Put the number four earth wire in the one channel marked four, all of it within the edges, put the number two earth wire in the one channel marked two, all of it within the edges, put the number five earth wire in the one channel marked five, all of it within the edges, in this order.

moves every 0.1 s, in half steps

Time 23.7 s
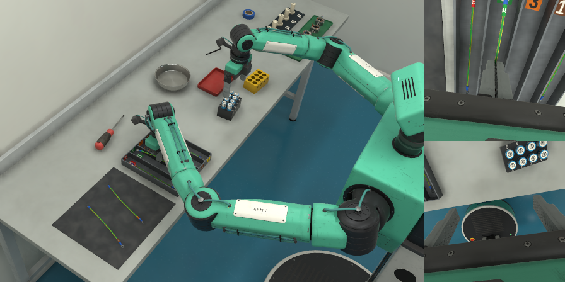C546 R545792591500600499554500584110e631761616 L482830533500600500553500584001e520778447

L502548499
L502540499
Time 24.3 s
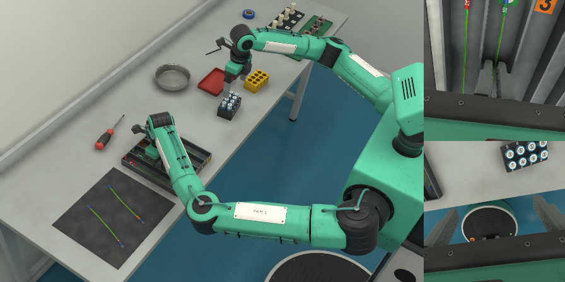C546 R545792591500600499554500584110e631761616 L482840533500600500553500585011e521783448

hold
hold
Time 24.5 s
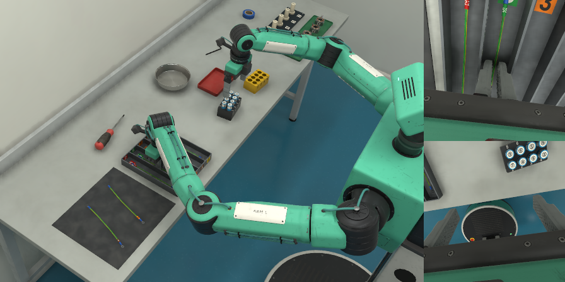C546 R545792591500600499554500584110e632761616 L482840533500600500553500585008e521784448

hold
hold
L503470496
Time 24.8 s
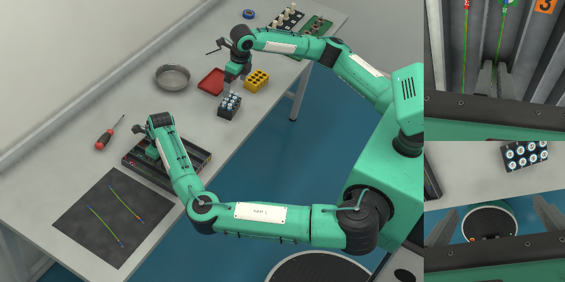C546 R545792591500600499554500584110e632761616 L482840533500600500553500585008e521784448

L503442496e492470502
L502418492
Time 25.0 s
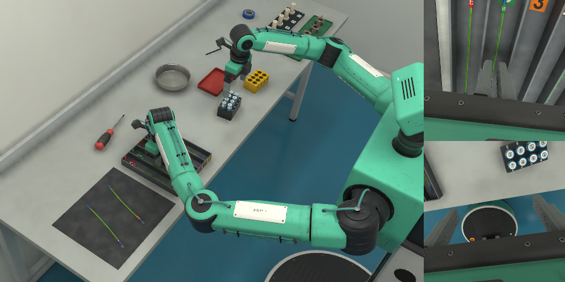C546 R545792591500600499554500584110e632761616 L482832533500600500554500584008e520780447

L501410481
L498418458
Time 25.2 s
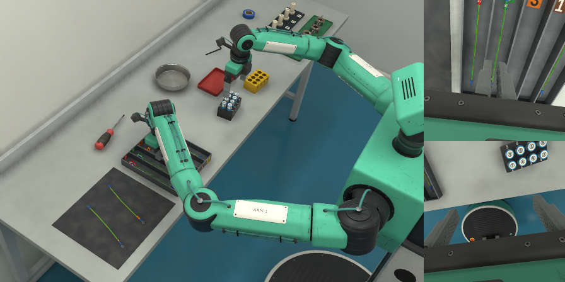C546 R545792591500600499554501584110e632761616 L482822530500600500553500585008e519776445

L496432434500500500540
L493448415500500500540
